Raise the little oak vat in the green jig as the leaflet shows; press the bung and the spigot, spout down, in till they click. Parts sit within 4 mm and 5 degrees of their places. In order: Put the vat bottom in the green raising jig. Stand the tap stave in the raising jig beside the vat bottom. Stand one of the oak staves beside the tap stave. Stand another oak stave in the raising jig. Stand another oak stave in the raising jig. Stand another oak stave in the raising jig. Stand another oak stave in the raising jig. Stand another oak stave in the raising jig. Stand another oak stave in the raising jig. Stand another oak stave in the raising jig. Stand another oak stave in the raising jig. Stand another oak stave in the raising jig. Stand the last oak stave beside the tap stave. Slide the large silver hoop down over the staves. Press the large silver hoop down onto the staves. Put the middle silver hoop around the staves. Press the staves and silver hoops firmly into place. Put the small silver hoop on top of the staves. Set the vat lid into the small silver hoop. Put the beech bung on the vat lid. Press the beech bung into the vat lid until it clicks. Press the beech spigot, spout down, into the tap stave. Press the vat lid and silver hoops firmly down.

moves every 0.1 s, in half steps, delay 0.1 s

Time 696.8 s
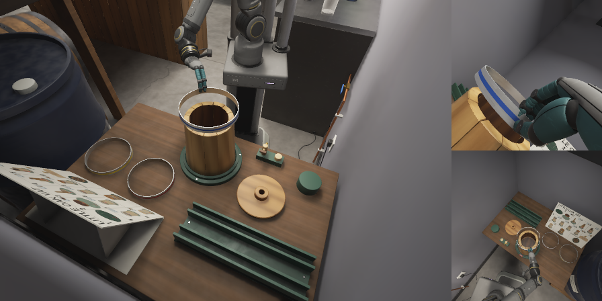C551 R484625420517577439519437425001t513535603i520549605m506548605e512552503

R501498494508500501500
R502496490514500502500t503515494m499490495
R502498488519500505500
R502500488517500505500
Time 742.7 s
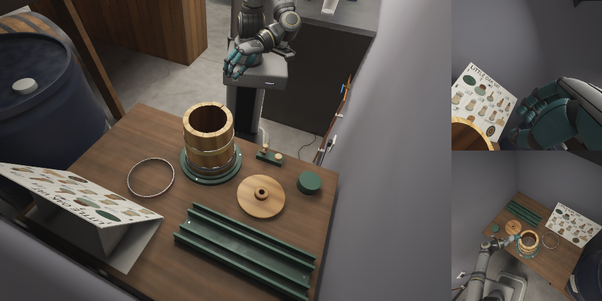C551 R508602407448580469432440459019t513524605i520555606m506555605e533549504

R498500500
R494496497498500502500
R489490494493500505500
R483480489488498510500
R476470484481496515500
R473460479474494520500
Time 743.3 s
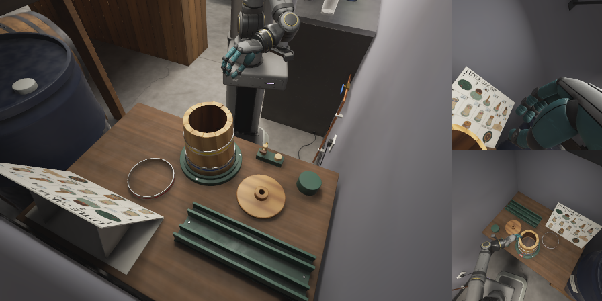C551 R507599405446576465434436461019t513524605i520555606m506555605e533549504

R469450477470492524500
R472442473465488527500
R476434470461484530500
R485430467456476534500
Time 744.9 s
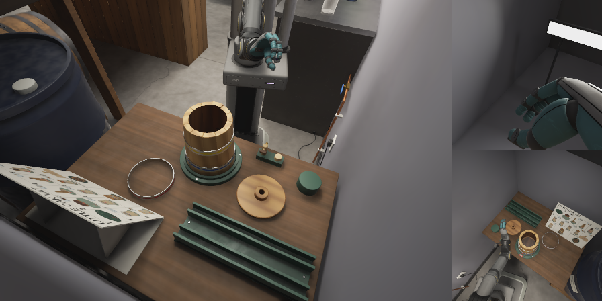C551 R533581388517514402507401487019t513524605i520555606m506555605e529550497

R401508513523458524500
R383518524531466523500e458506495
R375534535541474525500e458506497
R373544547547482524500e459506502
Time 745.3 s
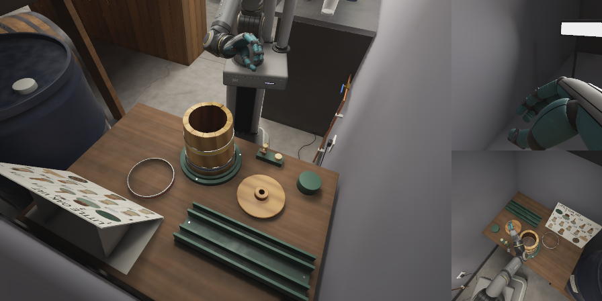C551 R519583391537530412524406478019t513524605i520555606m506555605e524551495

R374550555551488520500e465504505
R379552562552494518500e469504505
R384552565552500516500e471504505
R394548566548504514500e477504506
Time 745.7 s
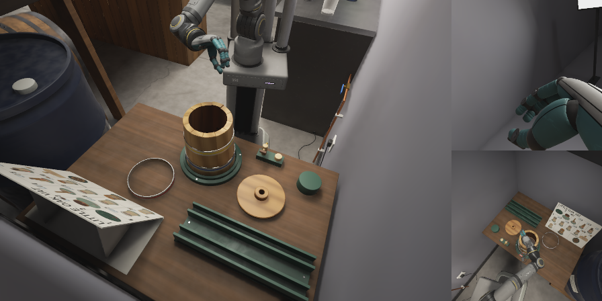C551 R498592401538558427537419455019t513524605i520555606m506555605e517552495

R407542562543506511500e479504507
R422534554537508508500
R440526545529506507500
R458518532520506503500
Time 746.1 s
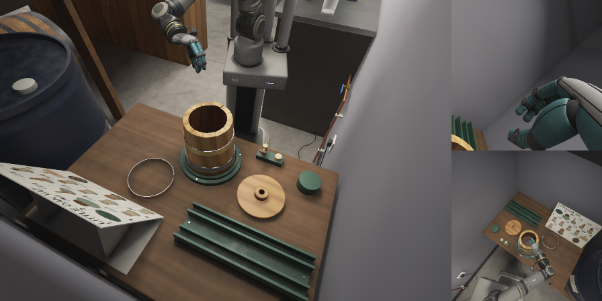C551 R482600412531577444540436434019t513524605i520555606m506555605e513553496

R477510519512504502500
hold
hold
hold
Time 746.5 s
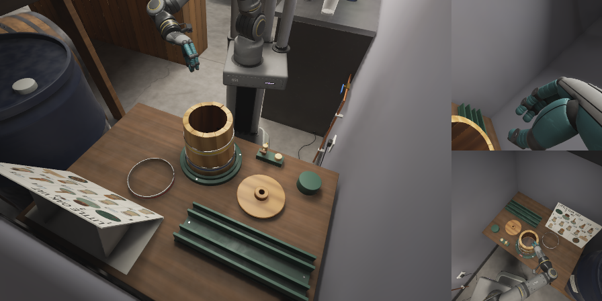C551 R479602415529580447539440430019t513524605i520555606m506555605e513553497

hold
hold
hold
R502500498
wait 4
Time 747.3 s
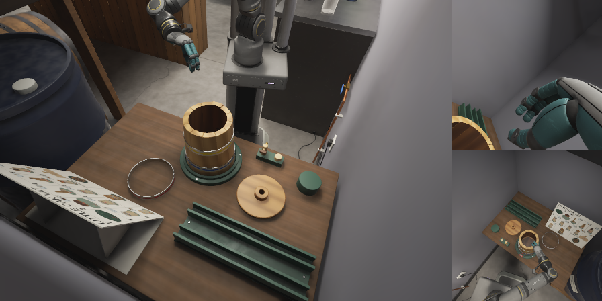C551 R479602415529580447539440430019t513524605i520555606m506555605e513553497

R480518497503502492500
R460536494509506483500
R441554491512508476500
R433562491515510472500
R429564491515510470500
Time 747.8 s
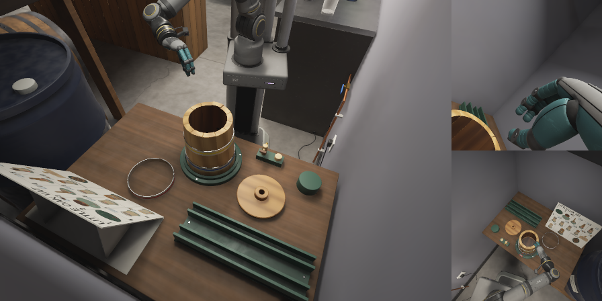C551 R474606414534580450533440427019t513524605i520555606m506555605e509555493

R429566491515510470500
R431566491515510470500
R435570492515512468500
R448580494518516460500
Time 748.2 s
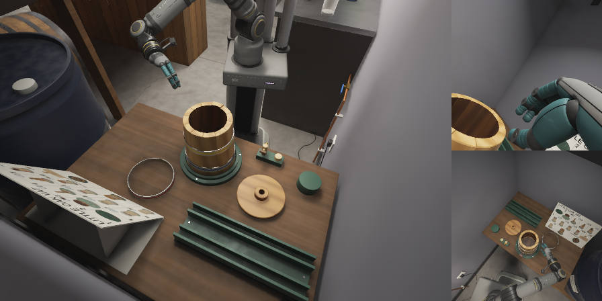C551 R463617413545577455518442421019t513524605i520555606m506555605e497565486

R464592494524518451500
R480604497527520444500
R490610498530522440500
R494614499532522440500
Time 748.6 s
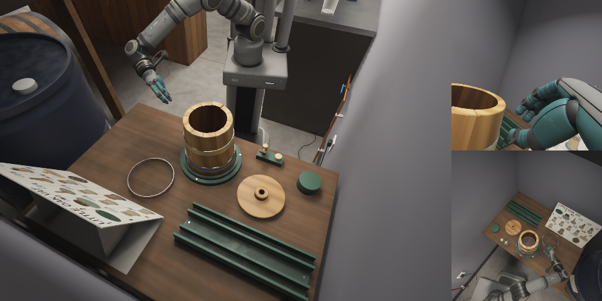C551 R456632412561568459497451413019t513524605i520555606m506555605e488576481

R496616497532522438500
R498616498532522438500
R500614500530522438500
R500606500529520444500
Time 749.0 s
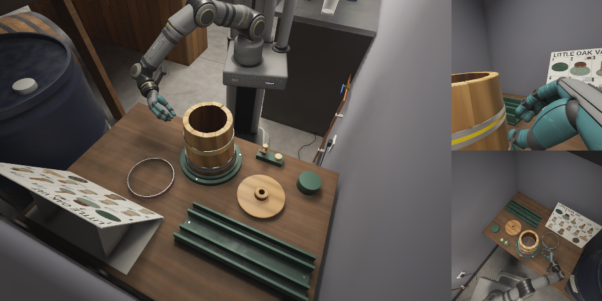C551 R456650412577550461471473408019t513524605i520555606m506555605e482588478

R500592500526518451500
R500562500517512468500
hold
hold
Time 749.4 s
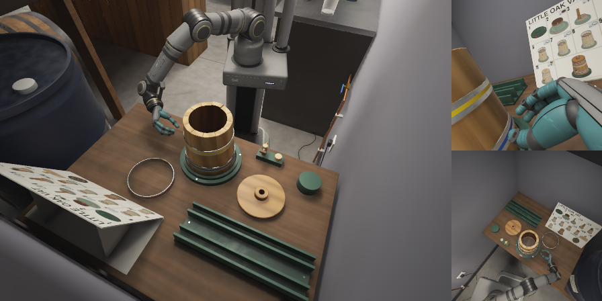C551 R456666412586531459457499410019t513524605i520555606m506555605e478601477

hold
hold
R500498500500500500500t503502500i500503500
Rt523512497i501521500m500511503
Rt539527487i502543493m500532504
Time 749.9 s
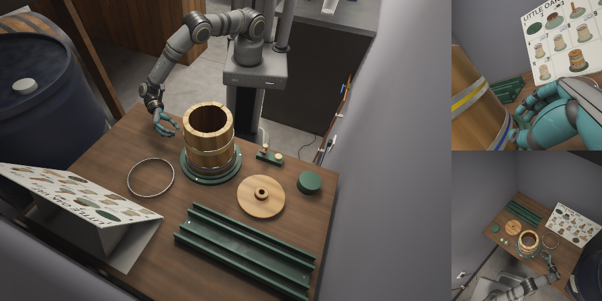C551 R456667412586531459457500410019t513524605i520556606m506555605e478601477

Rt539541474i502554481m499557493
Rt518548464i500541480m498557482
Rt498541467
Rt489525480i500508493
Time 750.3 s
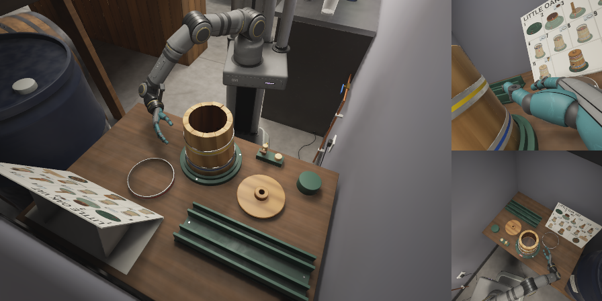C551 R456667412586531459457500410035t558562582i523609592m505609602e478601477

Rt495509492i499500500m499504496
Rt496496504i495484513m499482510
Rt494483510i492456522m499440511
Rt485471511i494434517m501418484
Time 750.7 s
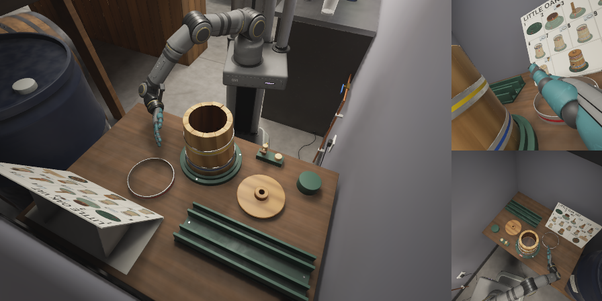C551 R456667412586531459457500410020t550585564i521613590m504620594e478601477

Rt476463502i497441506m502437464
Rt477468496i500464498m502470461
Rt483477495
Rt492490497i500495499
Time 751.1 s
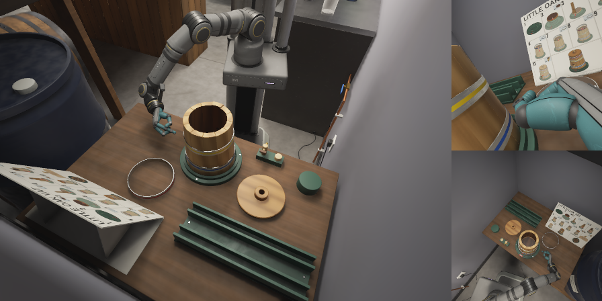C551 R456667412586531459457500410000t528549572i514546606m505538571e478601477

Rt496497498i500498499m500500497
R509512495t499499499i500498499m500500499
R526536490t498498499i500499500
R539556486i500499500
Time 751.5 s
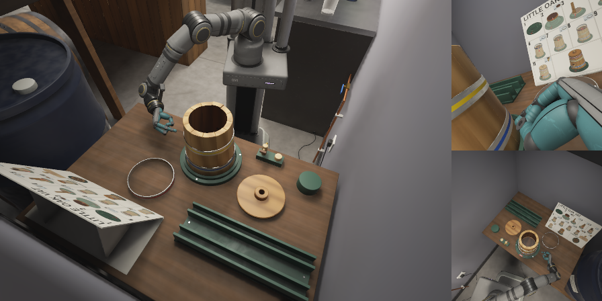C551 R456667412586531459457500410000t520539569i514541605m505537563e478601477

R545564483
R541560484
R532550487
R524536490
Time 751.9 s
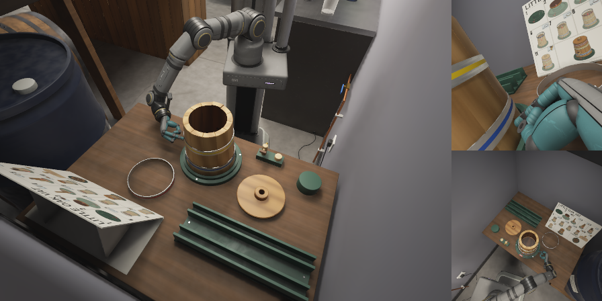C551 R463677410586531459457500410000t518537568i514540605m505537563e479606474

R519522493
R513510494
R511504496
R507500495
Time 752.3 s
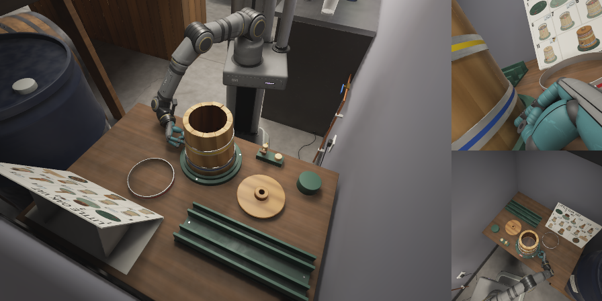C551 R466681408586531459457500410000t518537568i514540605m505537563e480608473

R507500497
hold
R507498497
hold
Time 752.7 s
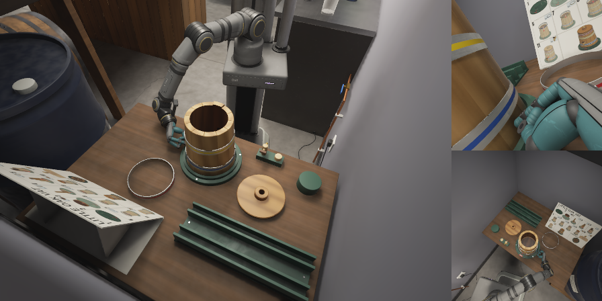C551 R467682408586531459457500410000t518537568i515540604m505537563e480608473

hold
R495498503i500501500
R487496508
R481486507500496500500
R477472502500492500500
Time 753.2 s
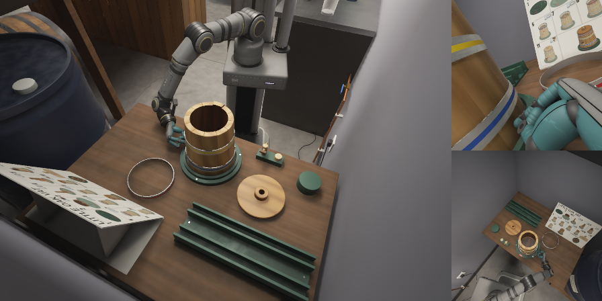C551 R466681408586531459457500410000t518537568i515538604m505537563e480608473

R483450491500484500500i500501501
R487430480500478500500
R492418472500474500500
R495416471500474500500i500501500
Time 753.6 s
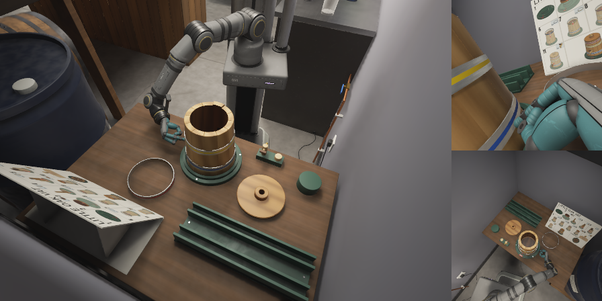C551 R463673407589531467465500406000t518537568i515539604m505537563e480608473

R500424474500476500500
R506438477500480500500
R513460482i500499500
R520478487
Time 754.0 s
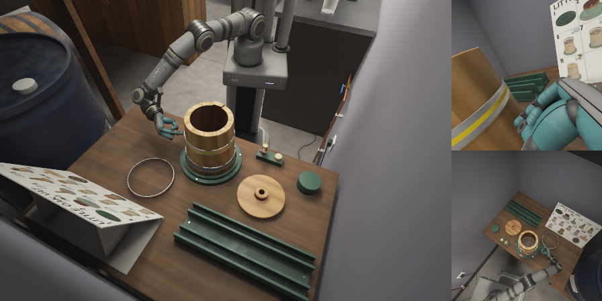C551 R463661403593531479478500402000t518537568i515540604m505537563e481606472

R521492493i500499500
R517496495i500501500
R511496498
R504492499
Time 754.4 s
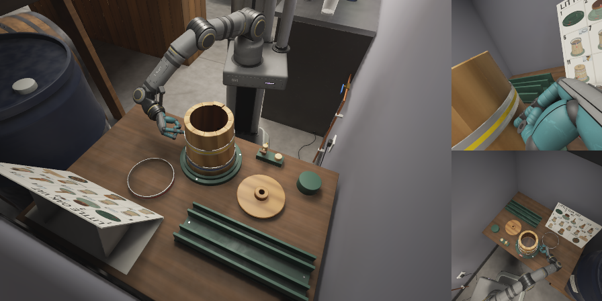C551 R466659402593531480479500402000t518537568i515538604m505537563e482603471

R504490499
R504490499i500501500
R504490499
R504490499i499503501
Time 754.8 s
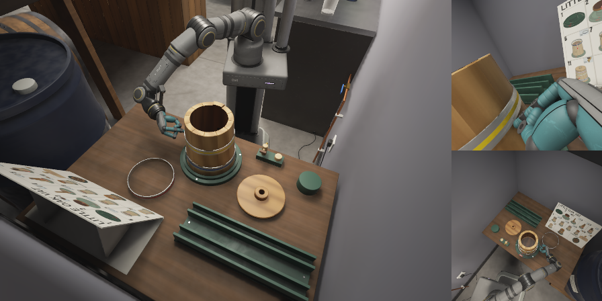C551 R467658402593531480479500402000t518536568i515537604m505537563e483602471

Ri499504501
Ri498505502
Ri499503501
R502496498i499503501
Ri499504501
hold
R496498499
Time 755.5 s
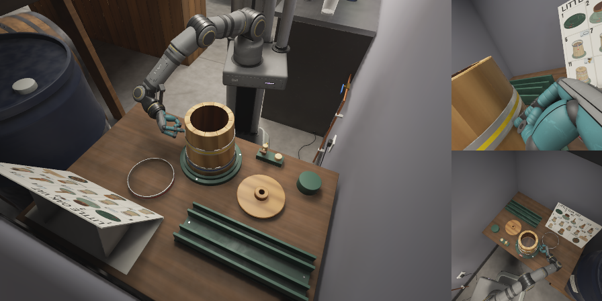C551 R467657402593531480479500402000t518537568i515539604m505537563e483601471

R486498502
R478496509498500502500i499505501
R473494516495502507500
R473484532485506520500i500502501
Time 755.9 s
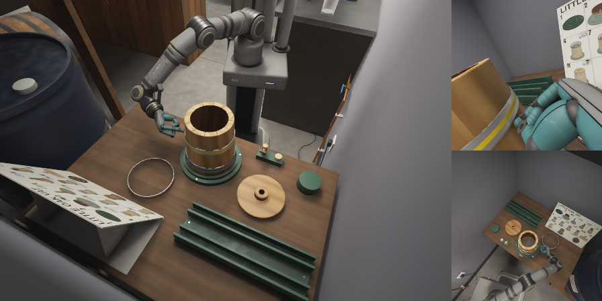C551 R465657402593531480479499402000t518537568i514540604m505537563e482603471

R475468553474512536500e499422530
R485458570464516551500i500499500
R500458579456520560500i500499500
R524470577453520565500
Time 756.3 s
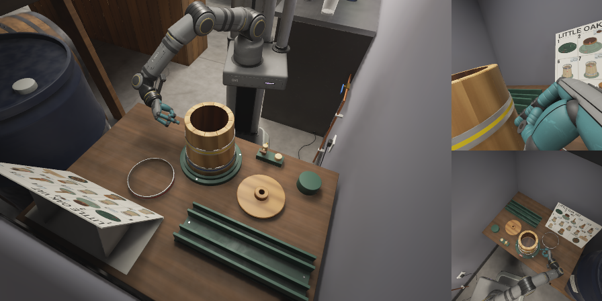C551 R460652411583546468475479406000t518537568i514541605m505537563e482593476

R548486568451522569500
R569500560450522571500
R584508556450522571500
R591514553451522569500
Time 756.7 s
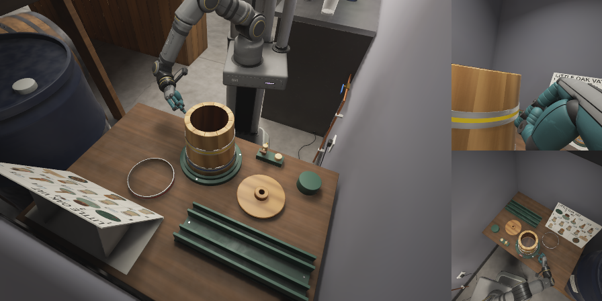C551 R467650421555560443478444420000t518537568i515540605m505537563e487576483

R593516551449522569500
R585518548453520565500
R575516540458518558500
R554512529469514542500
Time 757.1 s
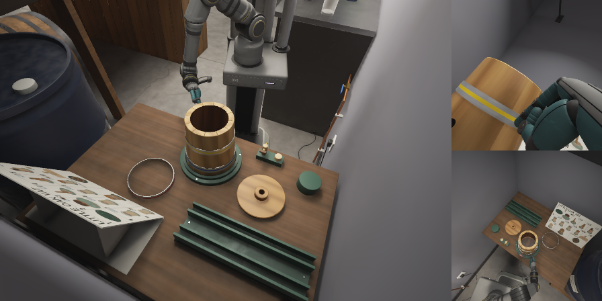C551 R481653429523556421497419441000t518537568i515540605m505537563e489572485

R530506517482508523500
hold
R504500501497500504500
hold
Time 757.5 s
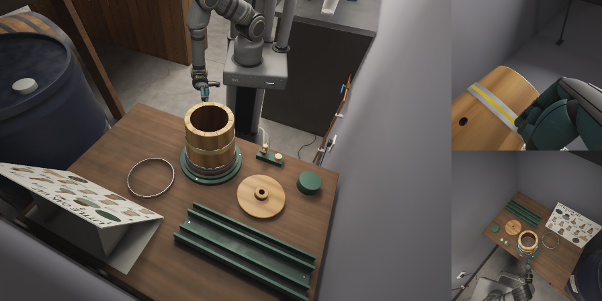C551 R486654432511550414506413450000t518537568i515540605m505537563e486576484

hold
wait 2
Rt499501506i499507502m500500503
Rt498493524i500523504m499503518
Rt496473536i501538502m499521536
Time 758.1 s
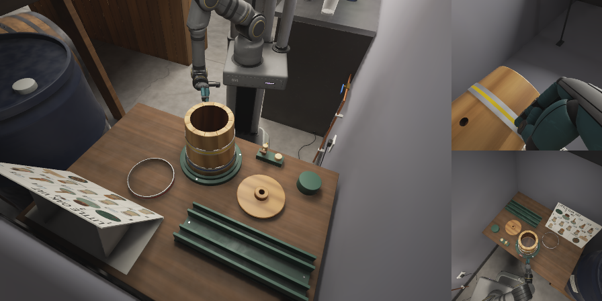C551 R486654432511550414506413451000t518537569i514541605m505537563e486576484

Rt496457529i504536499m500541537
Rt497461514i505527497m501549524
Rt499474500i504515496m501531508
Ri503508497m501518500
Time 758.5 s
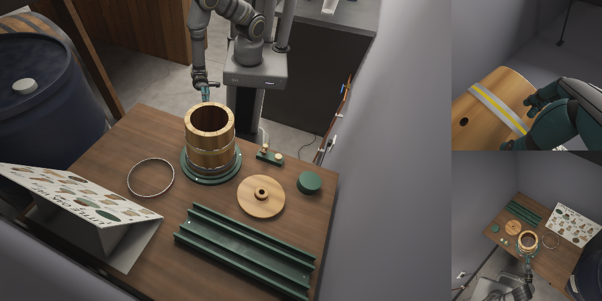C551 R486654432511550414506413451063t513501606i517581607m504572605e486576484

Ri502504499
hold
hold
hold
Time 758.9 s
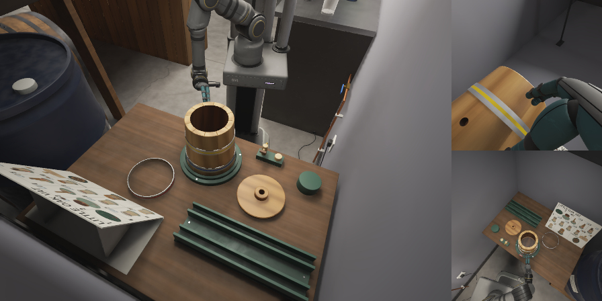C551 R486654432511550414506413451081t513490603i520590604m505589605e486576484

Rt500506501i500498501m500497500
Rt500512501i500493501m500491500
Rt500515501i500488501m500487500
Rt499512500i500488500m500487500
Rt499511500i500489500m500488501
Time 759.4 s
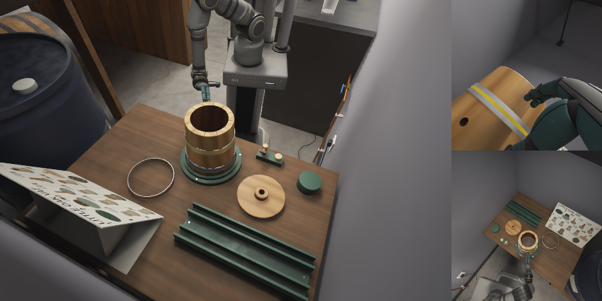C551 R486654432511550414506413451069t513501605i520582606m505581605e486576484

Rt500513500i500489500m500488500
Rt500515500i500488500m500488500
Rt500513500i500489500m500488500
Ri500488500m500488500
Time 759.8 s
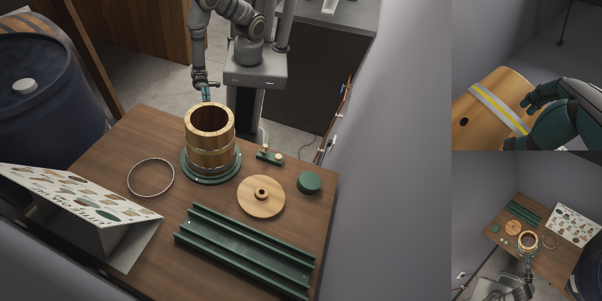C551 R486654432511550414506413451035t513518605i520565606m505564605e486576484

Rt500503500i500494500m500495500
Rt500502500i500494500m500496500
Rt501505499i499497499m500498499
Rt500501500i500498500m500498500
